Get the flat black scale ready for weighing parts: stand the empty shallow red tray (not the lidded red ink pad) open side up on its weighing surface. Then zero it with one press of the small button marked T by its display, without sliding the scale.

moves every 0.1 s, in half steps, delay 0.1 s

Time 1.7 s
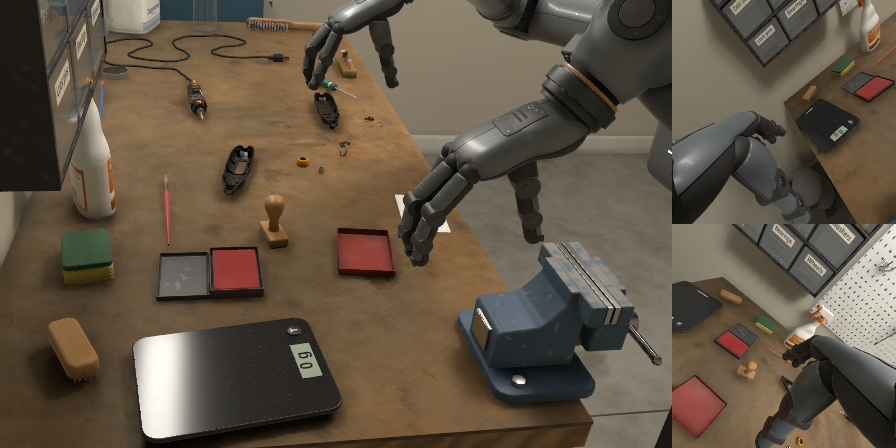C531 R513588506500600500401500483096t517487622i529606624m506607625r482607621e590574578 L539584394500600500599500516096t517513622i529394623m506393625r482393621e620579341

hold
R504512490
R511532475500504500500
R518554461500506500500
R522572451500506500500
R522584447500506500500
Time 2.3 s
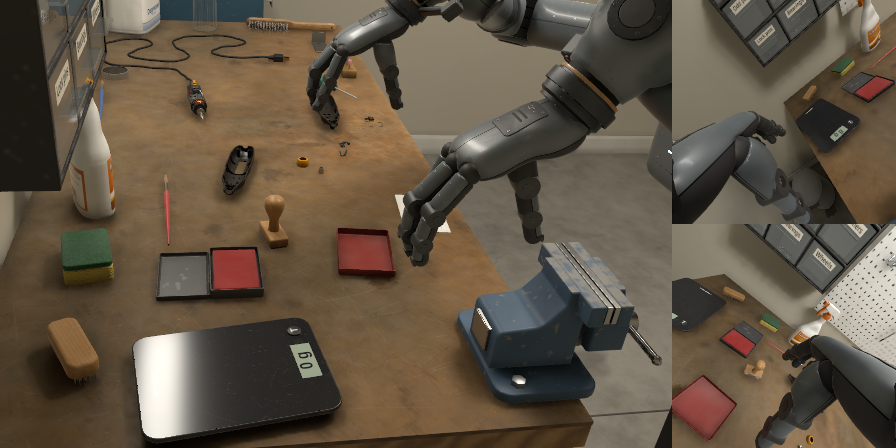C531 R516596500500600500401500486096t517487622i529606623m506607625r482607621e589577577 L539584394500600500599500516096t517513622i529394623m506393625r482393621e620579341

R522588447500508500500
R520590453500508500500
R518592459500506500500
R514596467500506500500
R511600473500508500500
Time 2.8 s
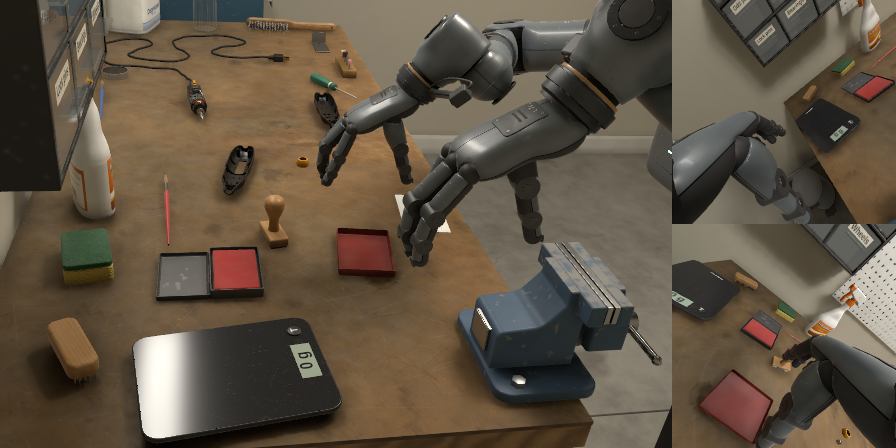C531 R521620487500600500400500493096t517487622i529606623m506607625r482607621e586589571 L539584394500600500599500516096t517513622i529394623m506393625r482393621e620579341

R507588482500506500500
R504568492500504500500
R502540498
R502516500
Re498494502
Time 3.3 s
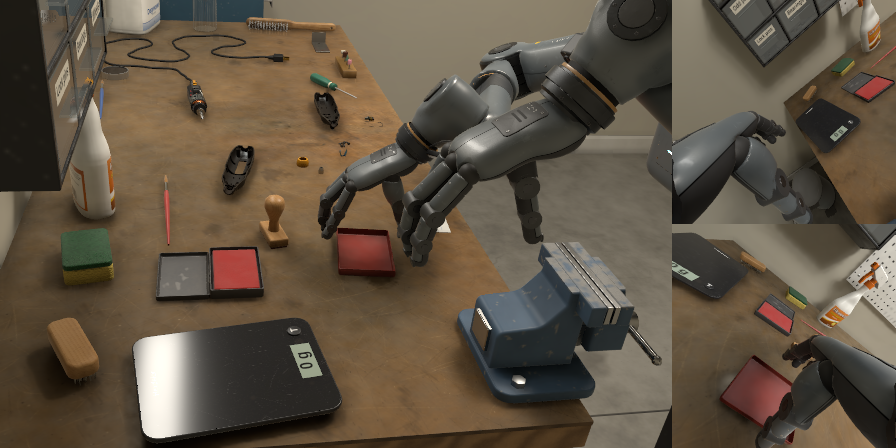C531 R523638484500600500400500497096t517487622i529606623m506607625r482607621e587599567 L539584394500600500599500516096t517513622i529394623m506393625r482393621e620579341

hold
hold
R500500500
R500502500500502500500
R502506498
R502510498
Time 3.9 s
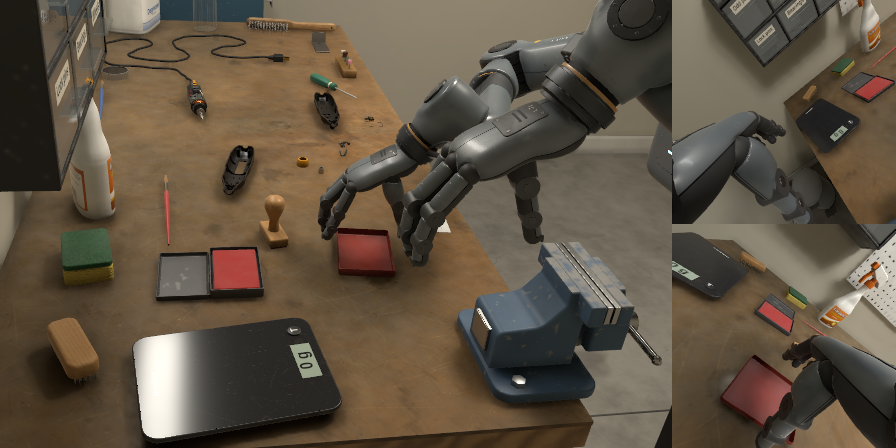C531 R523638484500600500400500497096t517487622i529606623m506607625r482607621e587599568 L539584394500600500599500516096t517513622i529394623m506393625r482393621e620580341

R500512498
R500512500
R500512500
R500512502
R500512500
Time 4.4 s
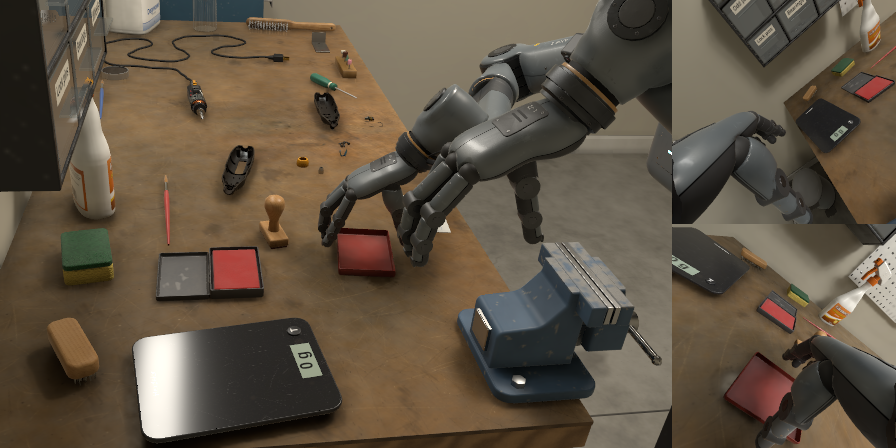C531 R523641484500600500400500497096t517487622i529606623m506607625r482607621e587600567 L539584394500600500599500516096t517513622i529394623m506393625r482393621e620580341

R500510500
R500510500
R500512500
R500512500
R500512500
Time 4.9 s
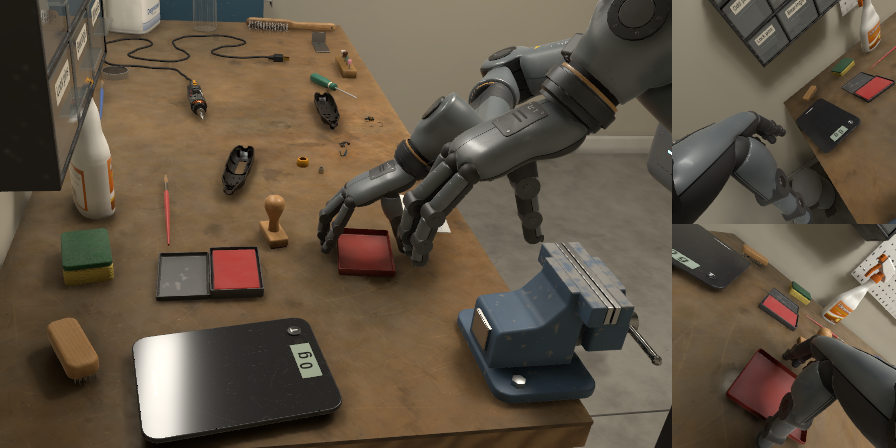C531 R523644484500600500400500497096t517487622i529606623m506607625r482607621e588601567 L539584394500600500599500516096t517513622i529394623m506393625r482393621e620580341

R500512500
R500500500
hold
hold
R500500500
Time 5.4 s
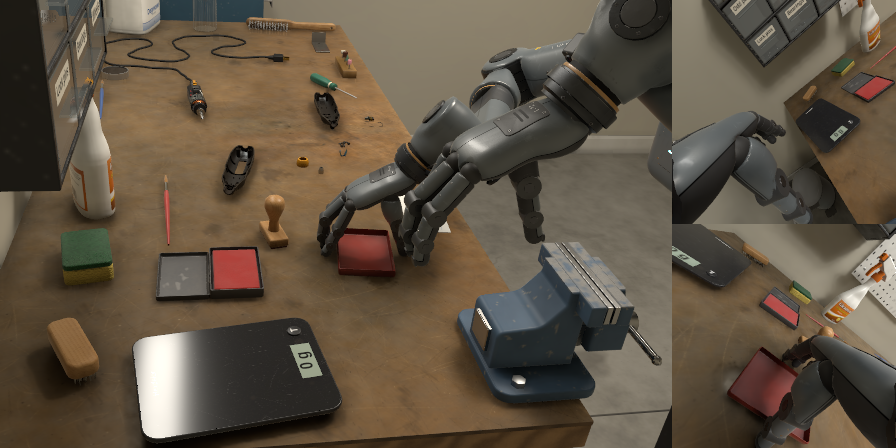C531 R523645484500600500400500497096t517487622i529606623m506607624r482607621e588602567 L539584394500600500599500516096t517513622i529394623m506393625r482393621e620580341

hold
hold
Rt500501500i500499500m500498500r500498500
Rt500507502i499493501m500492500r501493500
Rt500511501i499488501m500488500r501488500
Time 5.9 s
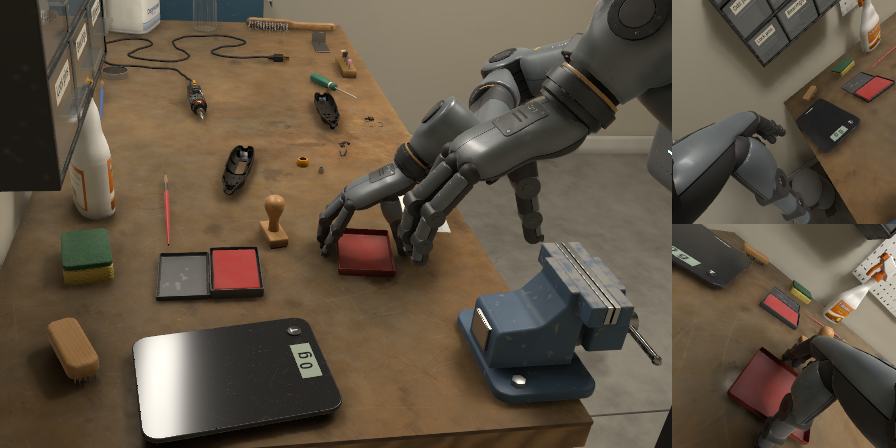C531 R523645484500600500400500497096t517488622i529605624m506606624r482605621e588602567 L539584394500600500599500516096t517513622i529394623m506393625r482393621e620580341

Rt500514501i499486500m500487500r501488500
Rt500511500i499495500m500488500r501490500
Rt500499500i500501500m500494500r500501500
Rt500505501i500496501m500499501r500499500
Rt500512502i499491501m500498501
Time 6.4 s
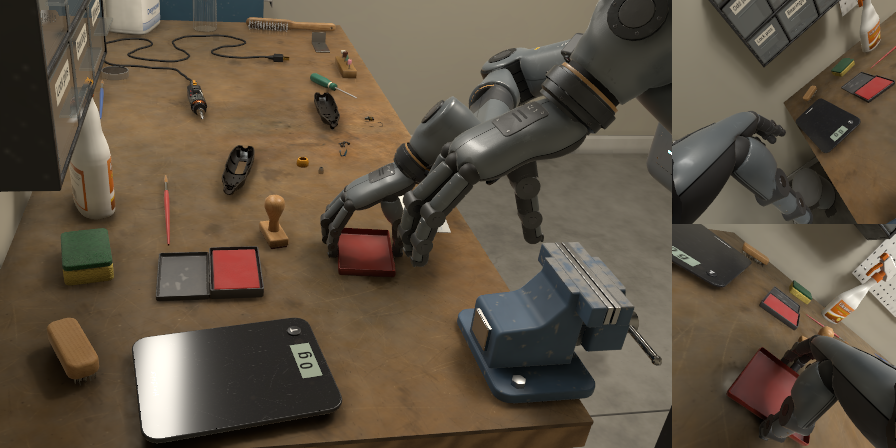C531 R522645484500600500400500497082t517496623i528595624m506594624r483595621e588602567 L539584394500600500599500516096t517513622i529394623m506393625r482393621e620580341

Rt500519501i499489500m500496500
Rt500521501i499489501m500495500r500498500
Rr500497500
R502498500t501519501
R502492500i499488500
R500478500
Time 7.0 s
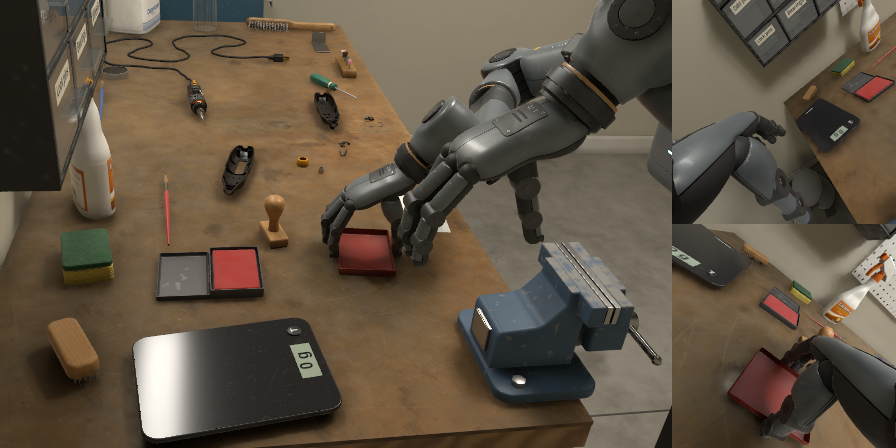C531 R523645484500600500400500497079t516499624i528594625m506595625r483595621e588602567 L539584394500600500599500516096t517513622i529394623m506393625r482393621e620580341

R496462494
R483450471498496500500
R467444441500492500500
R456458420500490500500
R450480408500490500500
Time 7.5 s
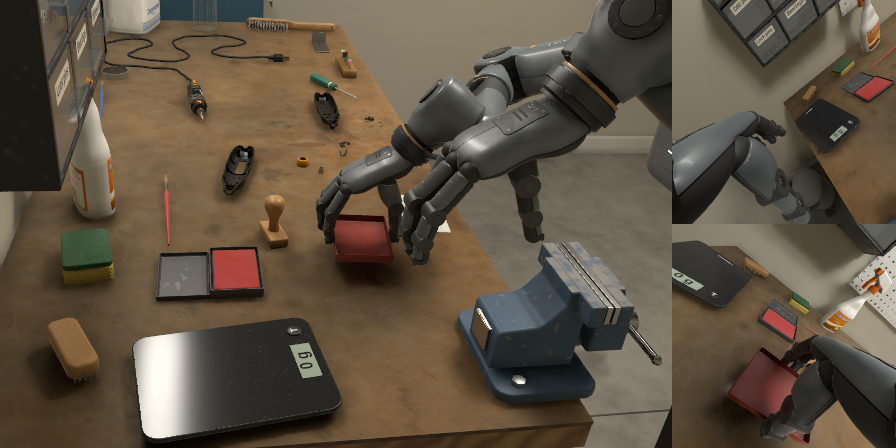C531 R519635478500600500400500495079t516498624i528593624m506594625r483594621e582600562 L539583395499600500599501516096t517513622i529394623m506393625r482393621e620579341

R448494406500490500500
R448496406500490500500e450492416
R448498406498490500500e456488416
R448500406498490502500e462488414
R446500406498490502500e468486409
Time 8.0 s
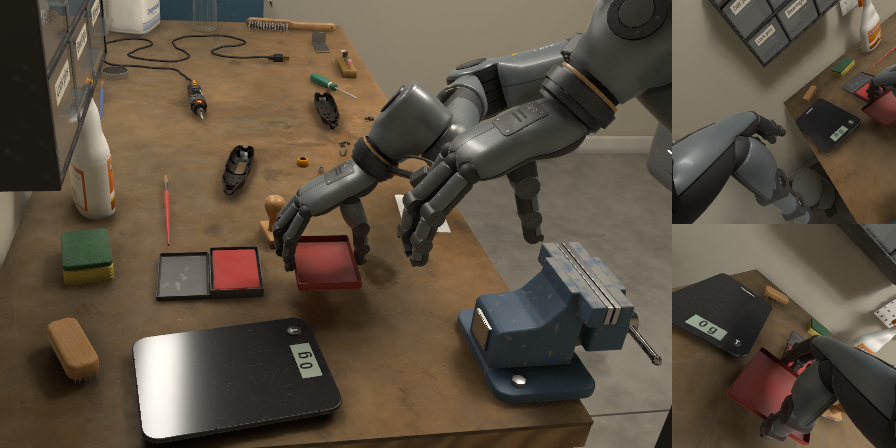C531 R505633453501600500401501485079t516498624i528593624m506594625r483594621e567599539 L539584394500600500599500516096t517513622i529394623m506393625r482393621e620579341

R445500404498490502500e473480405
R447500404498490502500t502519501r500496501
R448500406498490502500
R448506406498490500500
R448514408498490502500r500498500
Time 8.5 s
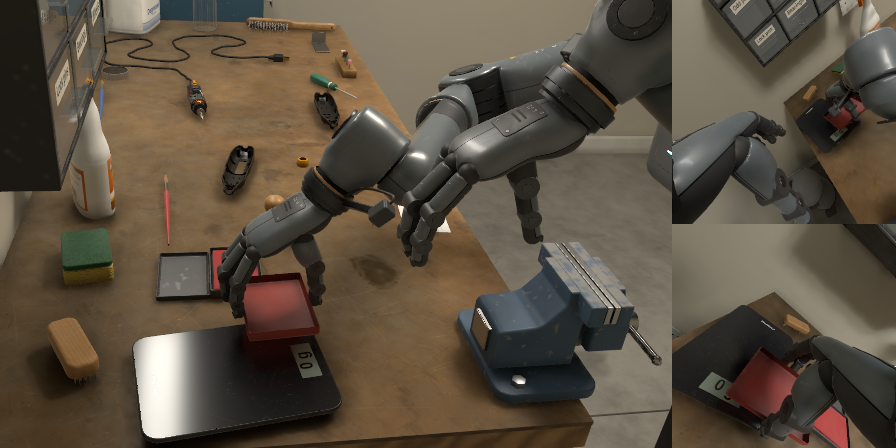C531 R491633427501600500403501476079t517498624i528593624m506594625r483594621e560594512 L539584394500600500599500516096t517513622i529394623m506393625r482393621e620579341

R459524430498492502500
R476532459
R489524484
hold
hold
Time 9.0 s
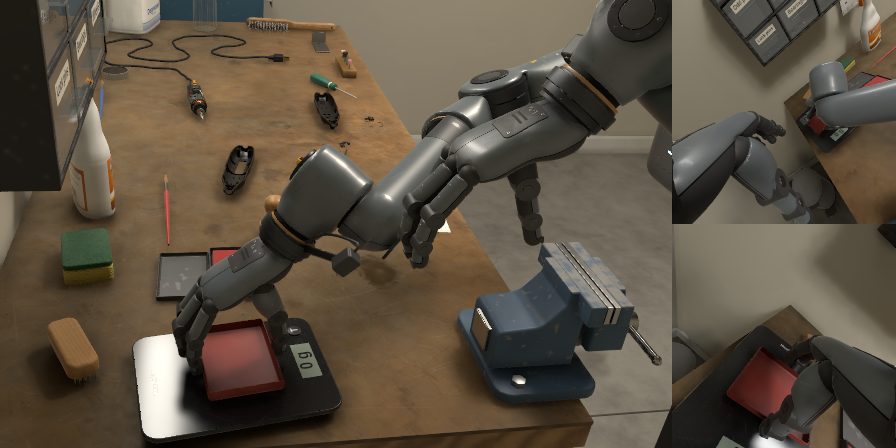C531 R483639411501600500404501470079t517498624i528593624m506594625r483594621e564588489 L539584394500600500599500516096t517513622i529394623m506393625r482393621e620579341

R498500502
hold
hold
hold
R502502502500498502500
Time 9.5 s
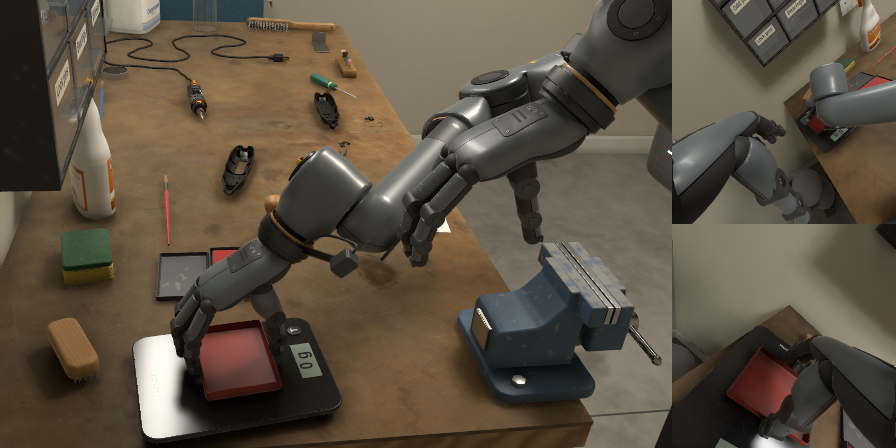C531 R482639411500600500404500471079t517498624i528593624m506594625r483594621e564589489 L539584394500600500599500516096t517513622i529394623m506393625r482393621e620580341

R502506502
R500510500
R500510500
R500510500
R500498500
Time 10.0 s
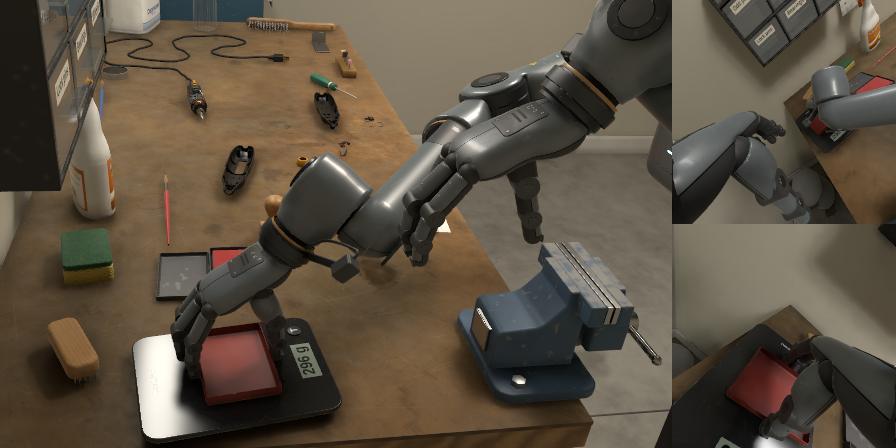C531 R482641411499600500405499470079t517498624i528593624m506594624r483594621e564589490 L539584394500600500599500516096t517513622i529394623m506393625r482393621e620580341

hold
hold
hold
hold
hold
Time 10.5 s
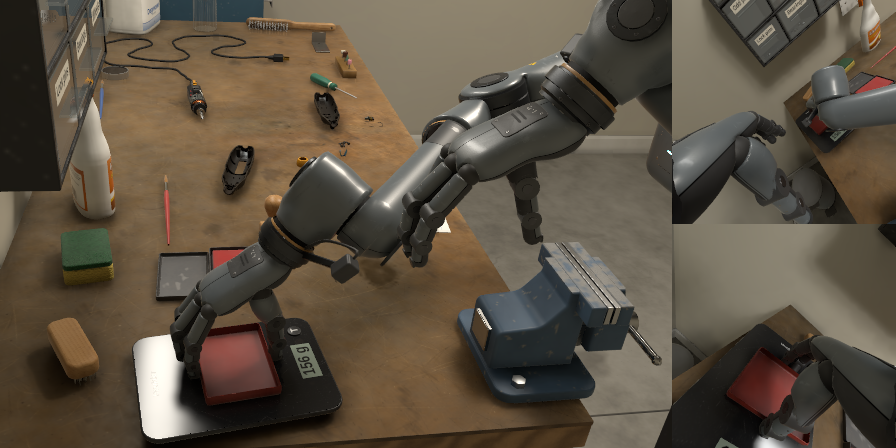C531 R482640411500600500405500470079t517498624i528593624m506594625r483594621e564589490 L539584394500600500599500516096t517513622i529394623m506393625r482393621e620580341

R500500500t500515501i499491501m500496500
R500502500t500506501i500497501m500498500r500499500
Rt500499500i500501500m500501500r500501500
R502500500t500499500i500501500
R500498500t500499500i500502500m500502500r500502500
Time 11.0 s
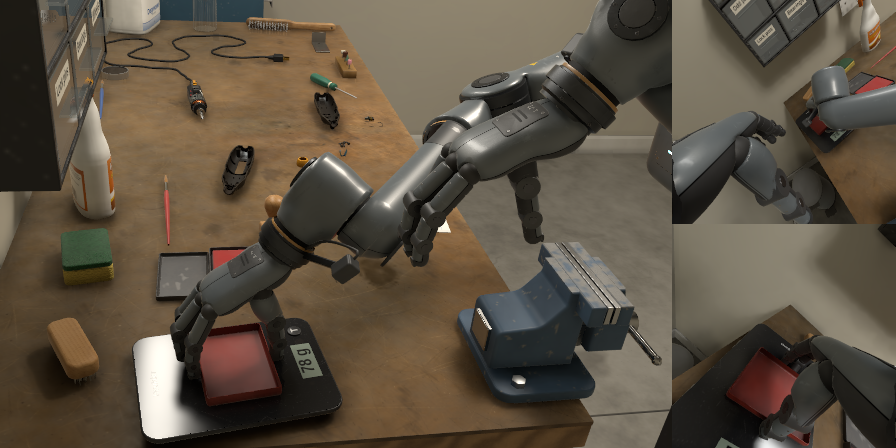C531 R482641411499600500405499470080t517497624i528594625m506594624r483594621e564589489 L539584394500600500599500516096t517513622i529394623m506393625r482393621e620579341

R500494500t500498500i500502500m500503500r500503500
R500478502500498502500t500496500i501505500m500506500r500505500
R502460506498498506500t500492498i501507500m500510500r499510500
R505452526497500514500m500509500
R510458550493502522500i501505499
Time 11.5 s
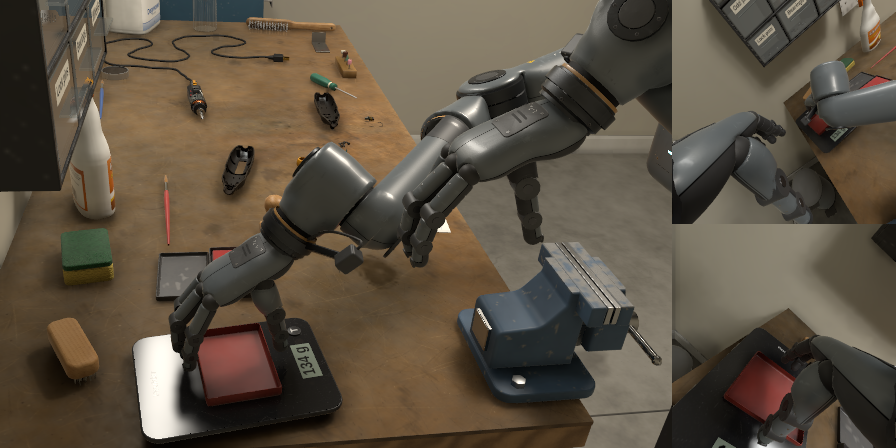C531 R482636412497600499405497469094t517491623i529601624m506602625r483602621e563589492 L539584394500600500599500516096t517513622i529394623m506393625r482393621e620580341

R511480564491502526500t500498500
R513504563493502526500r500501500
R512522541495500518500
R507528518497500512500
R502520504
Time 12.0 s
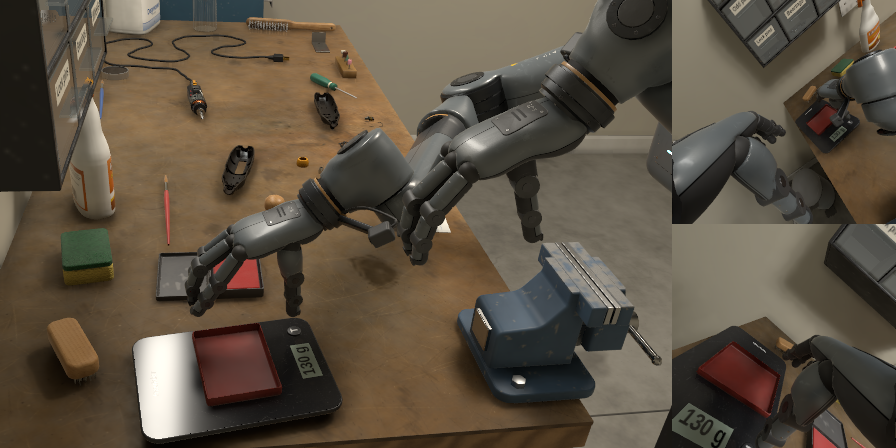C531 R484632425476597493408475471096t517487622i529606623m506607625r482607621e562598516 L539584395500600500599500516096t517513622i529394623m506393625r482393621e620580341

hold
hold
hold
hold
hold
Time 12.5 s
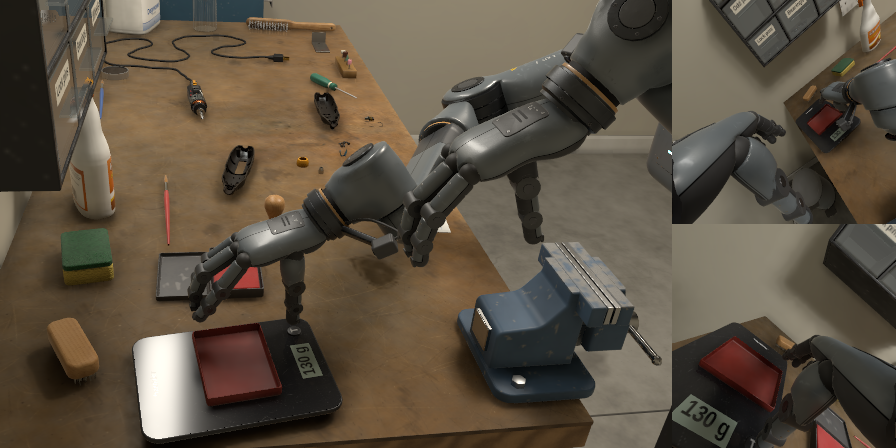C531 R485635425474596493408473471096t517487622i529606623m506607625r482607621e563600517 L539584394500600500599500516096t517513622i529394623m506393625r482393621e620580341

hold
hold
hold
hold
hold
hold
R500500500
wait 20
R500504500
R500510500e500498504
R502512500
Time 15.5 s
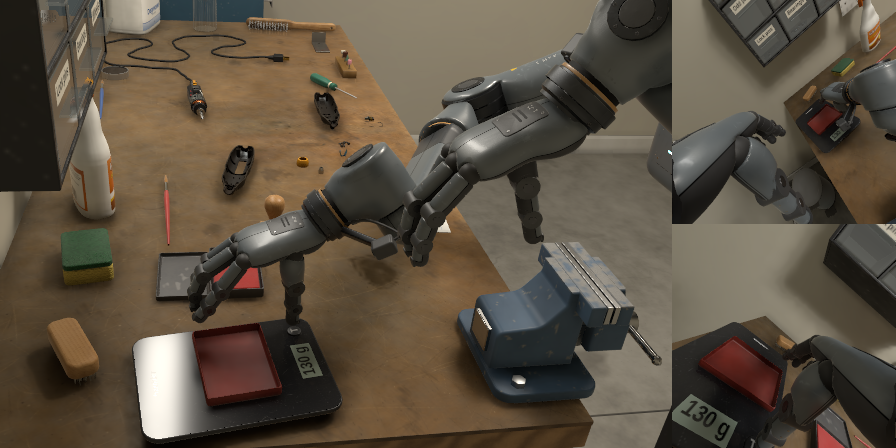C531 R484636425474596493408473471096t517487622i529606623m506607625r482607621e563600516 L539584394500600500599500516096t517513622i529394623m506393625r482393621e620580341

R500508500
R500510500
R500510500
R500510500
R500500500
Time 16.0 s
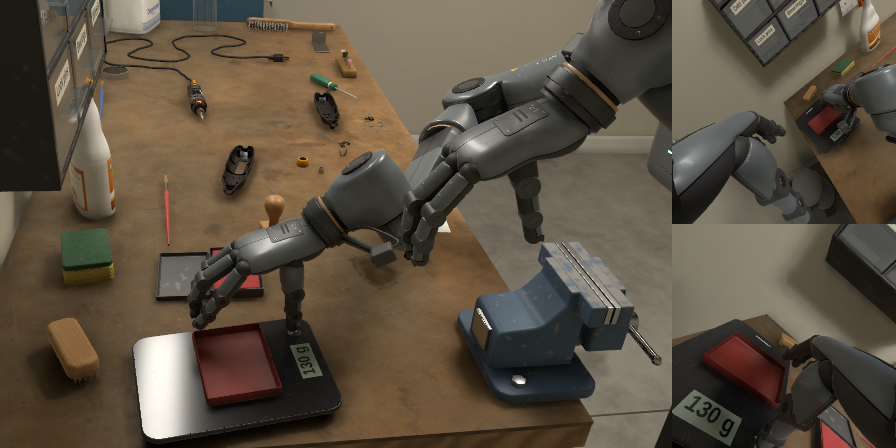C531 R484637425474596493408473471096t516487622i529606623m506607625r482607621e563600516 L539583394500600500599500516096t517513622i529394623m506393625r482393621e620580341

hold
hold
Rt501500500
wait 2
R500488500
R500476500
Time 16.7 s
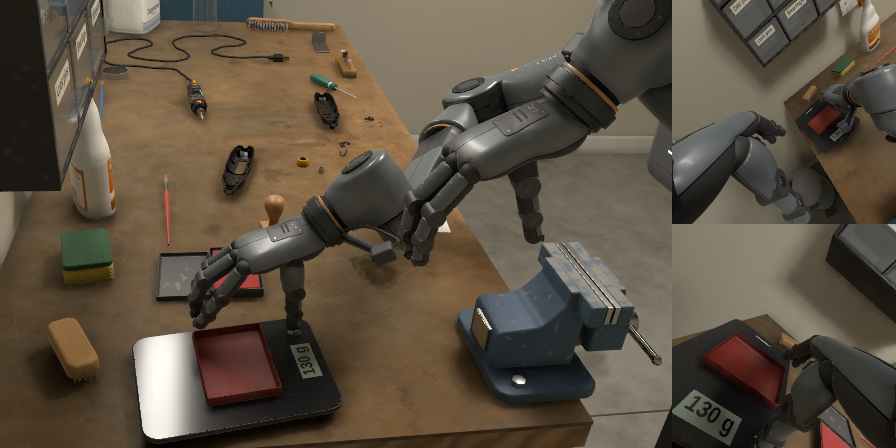C531 R485637425474596493408473471096t517487622i529606623m506607625r482607621e563600516 L539584394500600500599500516096t517513622i529394623m506393625r482393621e620580341

R500480500
hold
hold
hold
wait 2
R502470502
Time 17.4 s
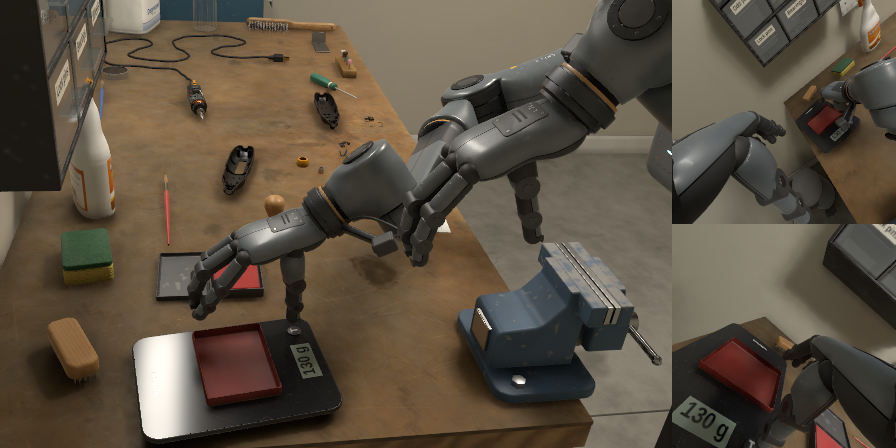C531 R484634425474596493408473471096t517487622i529606623m506607625r482607621e563599517 L539584394500600500599500516096t517513622i529394623m506393625r482393621e620580341

R506438502
R518412505
R528404509e487466521
R533418510
R528440509
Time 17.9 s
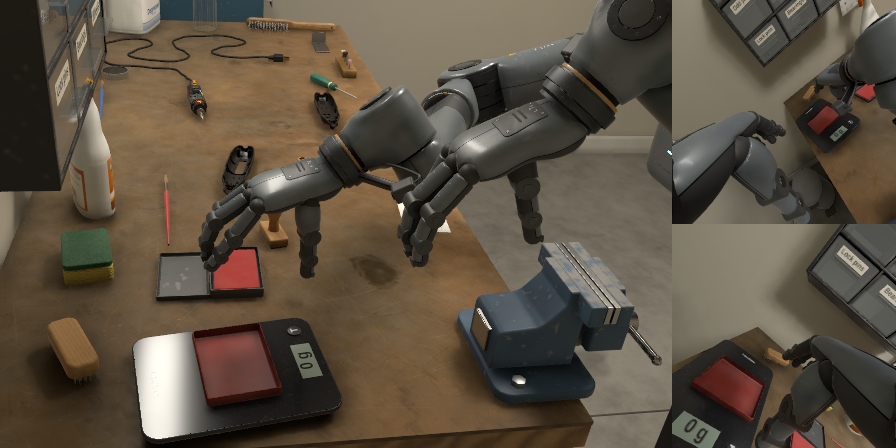C531 R489615427474596492408472471096t517487622i529606623m506607625r482607621e561594520 L539584394500600500599500516096t517513622i529394623m506393625r482393621e620580341

R518470505
hold
hold
hold
hold
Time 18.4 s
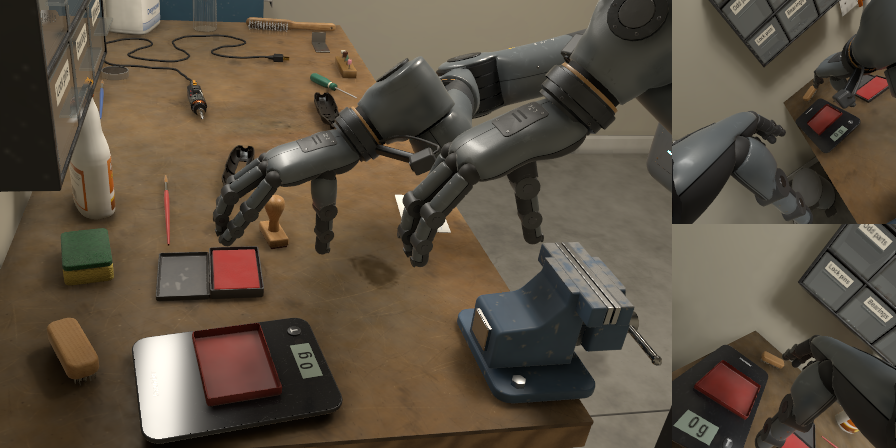C531 R492610428474596493408473471096t517487622i529606623m506607625r482607621e560592522 L539584394500600500599500516096t517513622i529394623m506393625r482393621e620580341

hold
hold
hold
hold
hold
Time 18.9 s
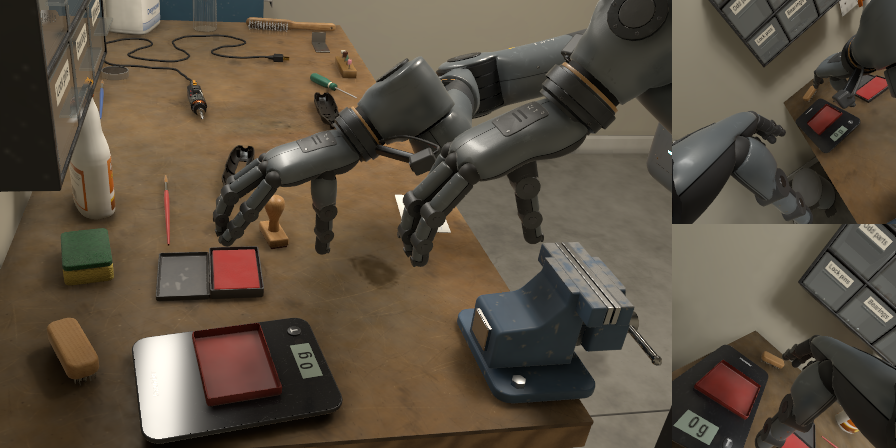C531 R492610428474596493408473471096t517487622i529606623m506607625r482607621e560592521 L539584394500600500599500516096t517513622i529394623m506393625r482393621e620580341

hold
hold
hold
hold
hold
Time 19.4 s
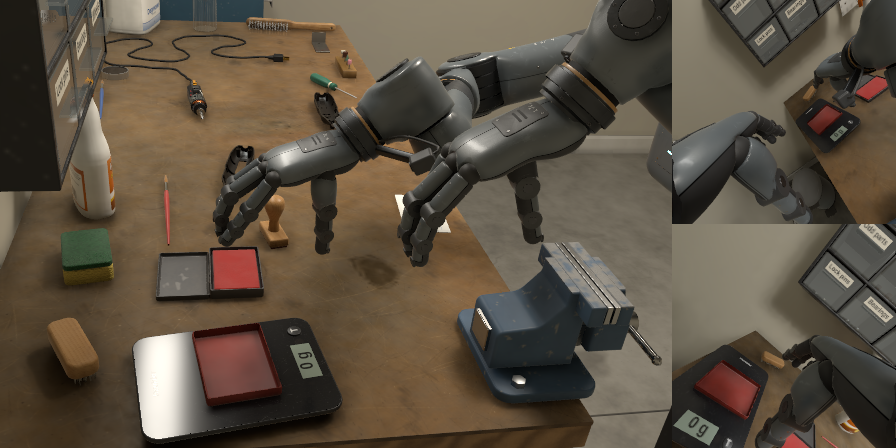C531 R492610428474596493408473471096t517487622i529606623m506607625r482607621e560592521 L539584394500600500599500516096t517513622i529394623m506393625r482393621e620580341

done
